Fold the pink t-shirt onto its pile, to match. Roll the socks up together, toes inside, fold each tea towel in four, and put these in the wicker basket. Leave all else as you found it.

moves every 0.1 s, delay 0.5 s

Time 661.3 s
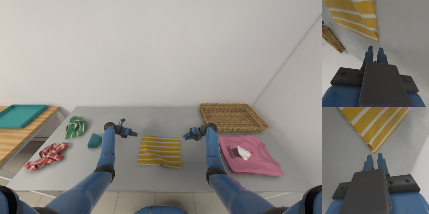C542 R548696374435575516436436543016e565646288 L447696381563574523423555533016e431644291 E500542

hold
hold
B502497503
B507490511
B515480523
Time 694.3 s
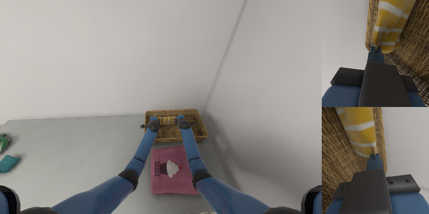C542 R537678412495557582497418557003e548649284 L484678409495557582504582443003e460647285 E500542

R501507482487500499500 L501507483487500499500
R502508483486500499500 L501508484486500500500
R501509484486500499500 L501509484486500500500
R501509486487500499500 L501509486487500499500
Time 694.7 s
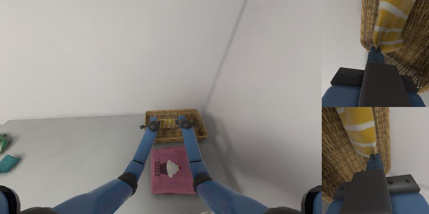C542 R538677404496568574496426567003e548650282 L485677400496568574505574433003e459649283 E500542

R501510487487500499500 L500509487487499499500
R501511488487500499500 L500510487487499499500
R501511489487500499500 L501512488487500499500
R501512489487500499500 L501513490487500499500
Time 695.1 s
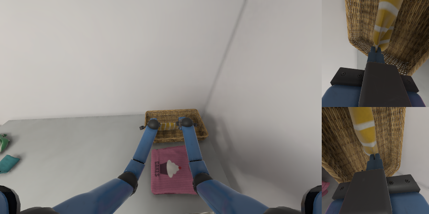C542 R538681396497581559495441581003e548649284 L485681392496581559505559419003e460648284 E500542

R501514489487500499500 L501514490487500499500
R501515490487500499500 L501515490487500499500
R500517491487500499500 L500516490487500499500
R500519492488500500500 L500518492488500499500
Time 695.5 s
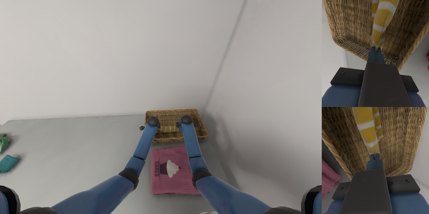C542 R538685391498591542494458591003e548647288 L486685387497591542506542409003e460646288 E500542

R500520492489500500500 L500520493489500499500
R501518494491500499500 L500518494491500499500
R500514496494500499500 L501515495494500500500
R500510497496500500500 L500510497496500500500
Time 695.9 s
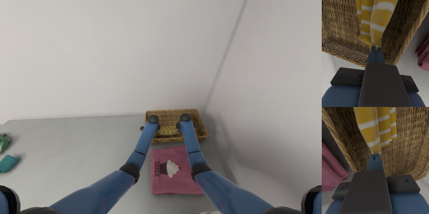C542 R539692386499597523494477597003e547644293 L486692383499597523507523403003e461642294 E500542

R500506498497500500500 L500506498497500500500
R500503498 L500503499
R500501499
hold
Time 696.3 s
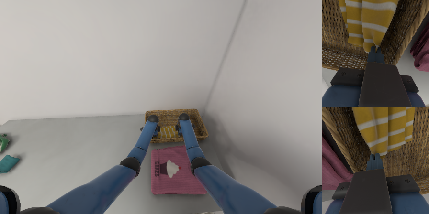C542 R539701383500600509494491599003e547640298 L486701380499600509507509401003e462639298 E500542

hold
R499496501501500500500 L499495501501500500500
R498491502502500500500 L498490503502500500500
R497484504504500500500 L497484504504500500500
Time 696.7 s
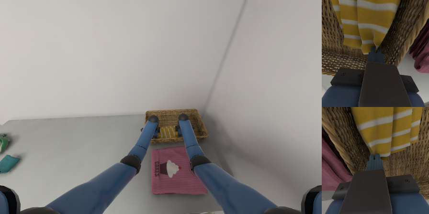C542 R539702383500600507494493600003e547639299 L486702380499600507507507401003e462638299 E500542

R496478505506500500500 L496479505505500500500
R496472505507500501500 L496473505507501501500
R496468505508500501500 L495469505508501501500
R496467504509500501500 L497467504509500501500
R497467503509500501500 L498466503509500501500
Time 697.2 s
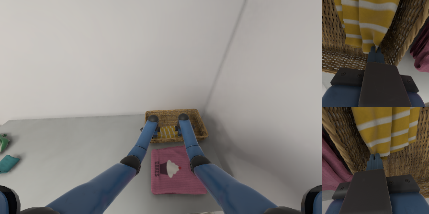C542 R538700384500600509494491599003e546640298 L485699381500600510507510401003e461639298 E500542

R499466502510500500500 L499466502510500501500
R500466501511500500500 L500466501511500501500
R500466500512500501500 L500466499511500501500
R500466498512500501500 L500466498512500501500
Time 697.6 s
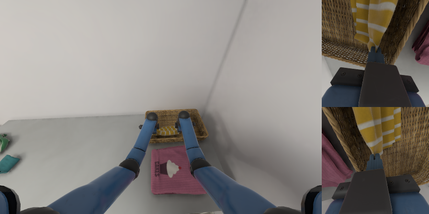C542 R536685387498597523494477597003e546642295 L484685383499597523506523403003e461641295 E500542

R500466496512500501500 L500467496512500501500
R500467493512500501500 L500467494512500501500
R501469490512500501500 L501469490512500501500
R501472486512500501500 L501472486512500501500
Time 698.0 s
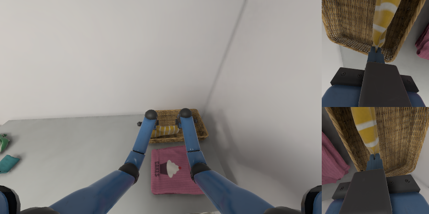C542 R536672387498593536494464593003e547645290 L483672384498593536506536407003e460644290 E500542

R501476480510500500500 L501476480511500501500
R502480475509500500500 L502480475509500501500
R502486472509500501500 L502485472509500500500
R502491470509500501500 L502490470509500500500
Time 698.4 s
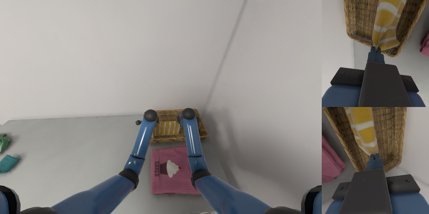C542 R536657385497585553495447585003e547649284 L483657381497585552505553415003e460647285 E500542

R502494469508500500500 L502495468508500501500
R502497469506500500500 L502497469506500501500
R502499472505500501500 L502498473505500500500
R502499477504500501500 L501499478504500500500
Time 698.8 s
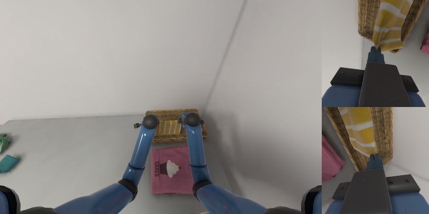C542 R537647374496574567495433574003e548654273 L484647371496575567504567426003e459652274 E500542

R501499484503500500500 L501500484503500501500
R500500490502500500500 L501500489502500501500
R500500495501500500500 L500500495501500500500
L500500499
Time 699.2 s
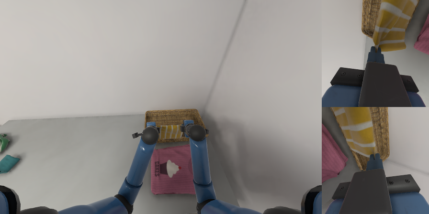C542 R538645362495568573496427568003e550658257 L485645359496568573504573432003e455656262 E500542

hold
hold
hold
hold
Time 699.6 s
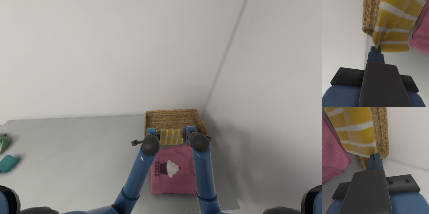C542 R538645355495565576496424565003e551659250 L485645352496565576503576435003e453658256 E500542

R501503499 L500502499
R500510500e500509498 L500509499e499509499
R500517500e500518499 L500518500e499518499
R500522500e500522499 L500522501501500500500e499522499
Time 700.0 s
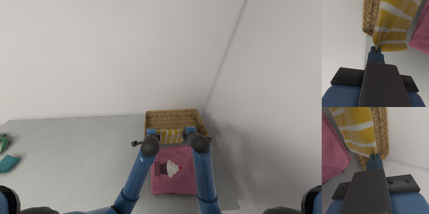C542 R538645355495565576496424565003e551659250 L485645352496565576503576435003e453658256 E500542

R500522500e500521498 L500522501e499521499
R500519500e500520500 L500518500e501520501
R500511500e499516503 L500511499e502516503
hold
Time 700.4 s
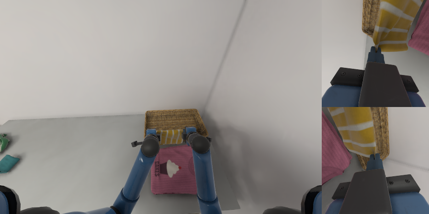C542 R538646355495565576496424565003e551660250 L485646352496565576503576435003e453659256 E500542

hold
hold
hold
hold
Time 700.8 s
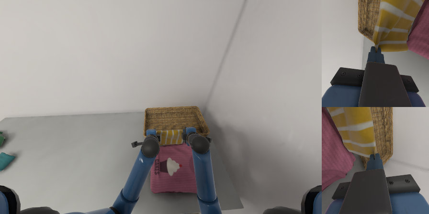C542 R538646355495565576496424565003e551659250 L485646352496564576504576436003e453658256 E500542

hold
hold
hold
hold
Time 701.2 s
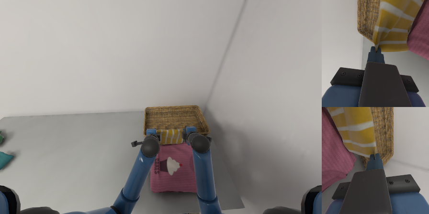C542 R538645355495565576496424565003e551659250 L485645352496564576504576436003e453658256 E500542

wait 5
R500500503 L500500503
R500500506 L499500507499500500500
R499501511499500500500 L499500511498499500500
R499502515498500500500 L499502515498499500500
R499503519497500499500 L498504520498500500500
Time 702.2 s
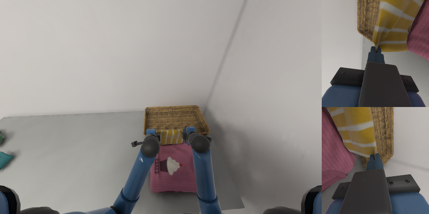C542 R538645355495565576496424565003e551659250 L485645352496564576504576436003e453658256 E500542

R499504522497500499500 L498504522497500500500
R498505523497500500500 L498505523497500500500
R498506522497500500500 L498507522497500499500
R498509521497500500500 L499509521497500499500
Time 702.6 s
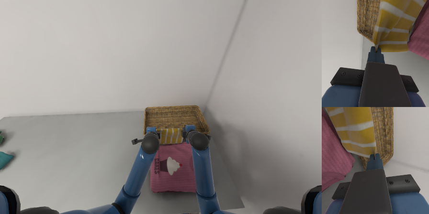C542 R538646360495566575496425566003e550658255 L485646357495566575504575434003e455657260 E500542

R499511520497500500500 L499511520496500500500
R499513519496500500500 L499513519496500500500
R499514518496500499500 L498514518496500500500
R499515518496500499500 L499515517497500500500
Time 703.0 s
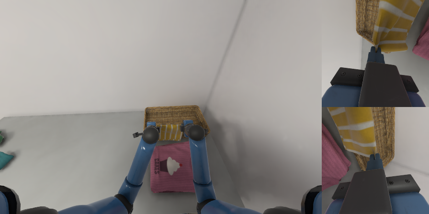C542 R537648370496570572495428570003e549656265 L484648366496570571504572430003e457655267 E500542

R499516517497500500500 L499515517497500500500
R499516517497500500500 L498516517497500499500
R499516516497500500500 L499516516497500499500
R499516516497500500500 L499517516497500500500
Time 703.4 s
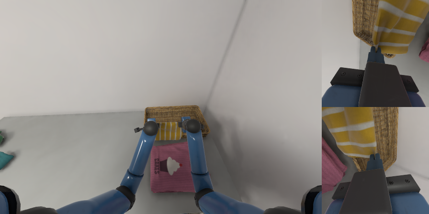C542 R537654379496574567495433574003e548654272 L484654375495574567504567426003e458653274 E500542

R499518515497500500500 L499517516497500500500
R499517515498500500500 L499517515498500500500
R499517515498500500500 L498518515498500500500
R499517516498500500500 L498517516498500500500
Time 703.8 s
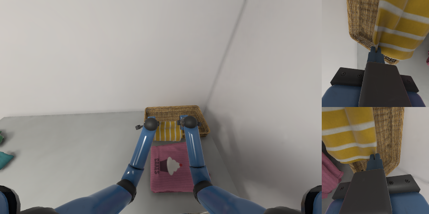C542 R536661386496577563495436577003e548652278 L483661383496577563505563423003e459651279 E500542

R498518516498500499500 L499517515498500500500
R498517515 L500517515
R499517515499500500500 L499518516499500499500
R499517516 L498516516499500499500
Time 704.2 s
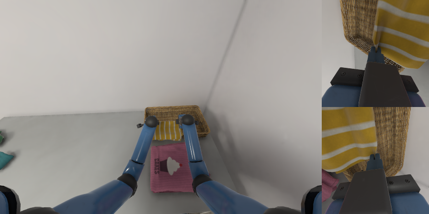C542 R536669393496580560495440580003e547649283 L483669390496580560505560420003e459648284 E500542

R499516517499500500500 L498516516499500500500
R499516516 L499516517
R499515517 L499515518
R499514518 L499514518
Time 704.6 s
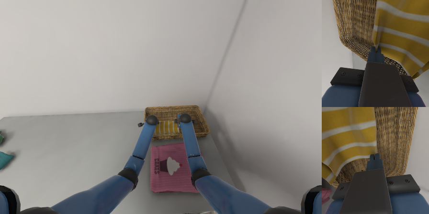C542 R535677400497581558494442581003e547647288 L482677397496581558505558419003e460645289 E500542

R499512519 L499512519
R498511520 L498511520
R498509521501500500500 L498509521501500500500
R499507520 L499507519
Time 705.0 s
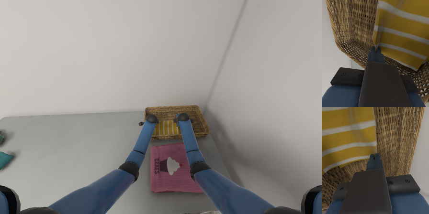C542 R535686409497582557494443582003e546642295 L482686406496582557505557418003e460641295 E500542

R499504516501500500500 L499505516501500500500
R499502511 L499502512
R500501507 L499501508
R500500504
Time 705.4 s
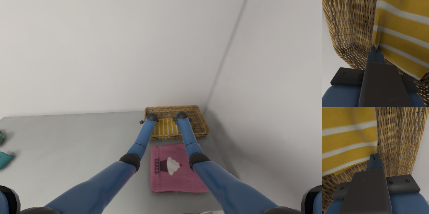C542 R534691418496581558494442581003e545635304 L481691415496582558505558419003e462634303 E500542

hold
hold
hold
hold
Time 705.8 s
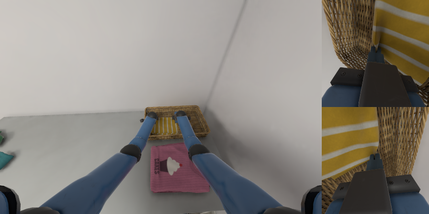C542 R534692423496581559494441581003e545629310 L481692420496581558505558419003e462628310 E500542

R500499501501501500519 L500499501501500500519
R500498501
R500498502500500501500 L500498502
R500497502 L500497502
R500496504500500500500 L500496504
R499497505 L500496505
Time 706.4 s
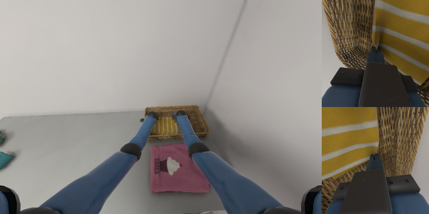C542 R534692423497581559495441581003e545628311 L481692420496581559505559419003e462628310 E500542

R499496507501500500500 L500496507501500500500
R499496508502500500500 L499496508502500500500
R500495509502500500500 L499495509502500500500
R500493509502500500500 L499493510502500501500
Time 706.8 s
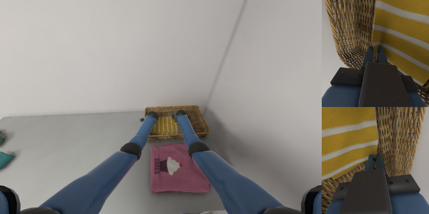C542 R534691424496581559495441581022e545627312 L481691421496581559505559420022e463626311 E500542

R500491508502500500500 L500491508502500501500
R499489507503500500500 L500489507502500500500
R499485504 L500485503502500500500
R500481500502500500500 L500480500503500500500
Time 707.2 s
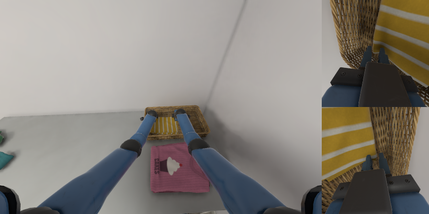C542 R533690427496580560495439579022e544623315 L481689424496580561505561421022e463622314 E500542

R500476496 L500477496
R501473492 L500473493
R501471488 L501471488
R501472485 L501471485
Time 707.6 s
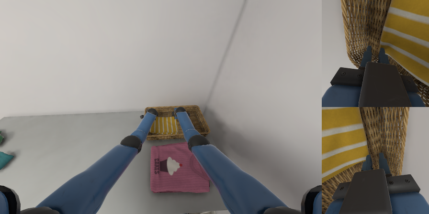C542 R533685431496577563495437577022e544621316 L480685428496578563505563422022e463621315 E500542

R501473483 L501473482
R501475481 L502475481
R501480481 L502480482
R500485484 L501485484
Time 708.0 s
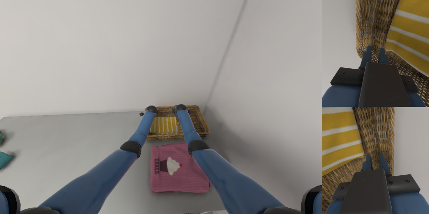C542 R534673428496576564495436576022e545628311 L481673425496576565505565424022e462628310 E500542

R500490489 L501491488
R500494493 L501494493
R500498496 L500498496
hold
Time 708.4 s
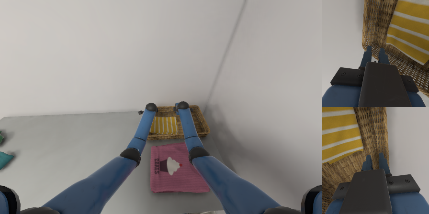C542 R534663421496576565495435576022e545635305 L481663418496576565505565424022e462634304 E500542

hold
R500501497498500500506 L501501498498500500506
R499503494496500500500 L502503495496500500500
R498506490494500500500 L503506490494501500500
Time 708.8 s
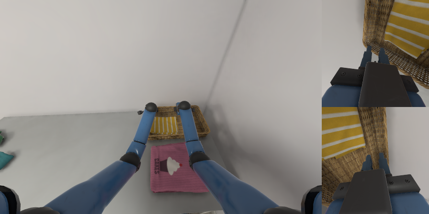C542 R534659416496576564495436576022e545637302 L481659413496576565505565424022e462636301 E500542

R498509486492501500500 L505509487491501500500
R498512483489501500500 L506512484489501499500
R497515481487501500500 L507515482487501499500
R497517480486501499500 L506517482486501500500
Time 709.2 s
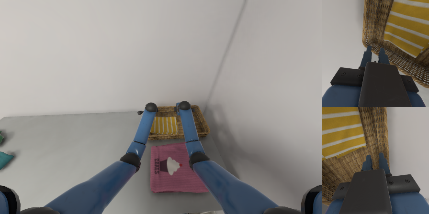C542 R534660415496578562495438578022e545637302 L482660412496578562505562422022e462636302 E500542

R497518480486500499500 L507518483486501500500
R497519481486500500500 L507518484486501499500
R498520482486501500500 L507519484486501499500
R498521483487501499500 L506521485487501499500
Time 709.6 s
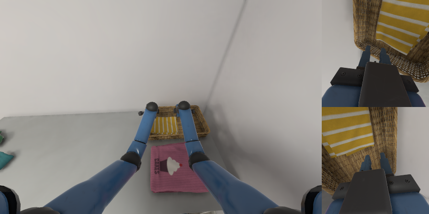C542 R533664409497586551496449586028e545636303 L484664406497586551504552414028e463635303 E500542

R498522484488501499500 L506523486488501499500
R498523484490501500500 L506523488489501500500
R498524485490501500500 L506523489491501500500
R498522488491501499500 L505522491492501499500
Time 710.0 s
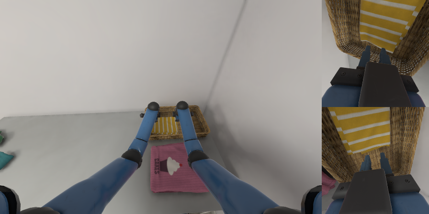C542 R532673401498595532497468595028e544634305 L487673399498595532503532405028e464632306 E500542

R498518492493500499500 L504518493493500499500
R499513494496500500500 L502513495495500500500
R499508495497500500500 L502508497497500500500
R500504497 L501504498
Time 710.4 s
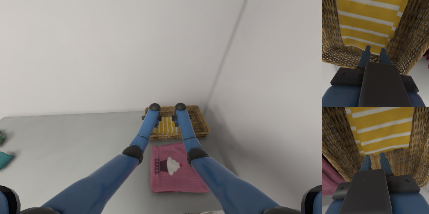C542 R531683394499599516498484599028e543633306 L489683393499599515502515401028e466628308 E500542

hold
hold
hold
R500501500 L500501500
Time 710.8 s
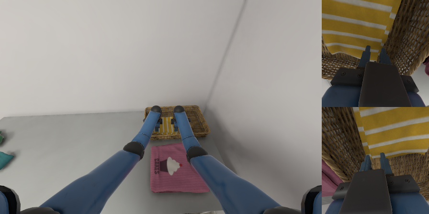C542 R530690390500600506499494600028e543632307 L491690390499600506501506400028e467624311 E500542

R500503500 L500502501
R500504500 L500504501
R500505500 L501505500
R500506500 L501506500
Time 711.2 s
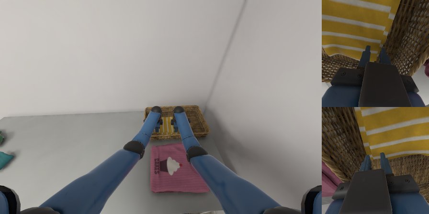C542 R530691390500600505499495600028e542631308 L491691390500600505501505400028e467624311 E500542

R499505500 L501506501
R499504500 L500504500
R500503500 L500503500500501500500
hold
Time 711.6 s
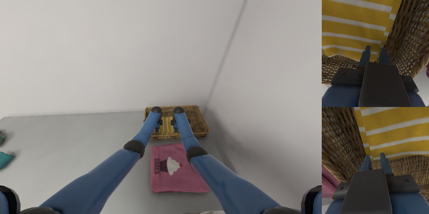C542 R530693390500600505499495600028e542631308 L491693390500600505501505400028e467624312 E500542

R500500500
hold
hold
hold
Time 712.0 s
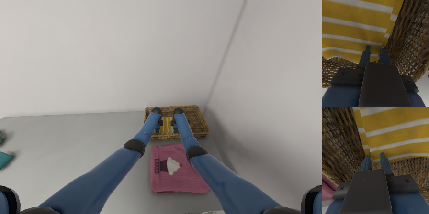C542 R530695390500600505499495600028e542631308 L491695391500600505501505400028e467623313 E500542

hold
R500499499
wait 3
L500500500
R500501500 L500502500
L500503500
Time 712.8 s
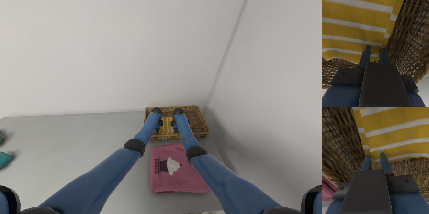C542 R530695390500600505499495600028e542631308 L491695391500600505501505400028e467623313 E500542

R500501500 L500503500
L500502500
R500501499 L500503500
L500504500
R500501500 L500503500
L500503500
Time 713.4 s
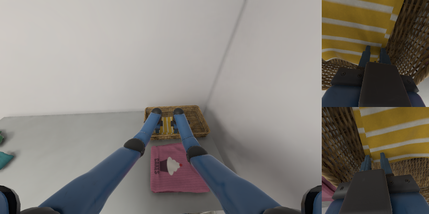C542 R530695390500600505499495600028e542631308 L491696391500600505501505400028e467622313 E500542

hold
hold
R500501500
R500502500
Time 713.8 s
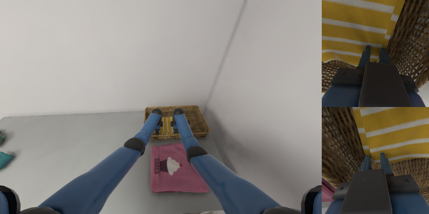C542 R530696390500600505499495600028e542631308 L491698391500600505501505400028e467621314 E500542

R500502501
R500502501 L500504499
R500503500
hold
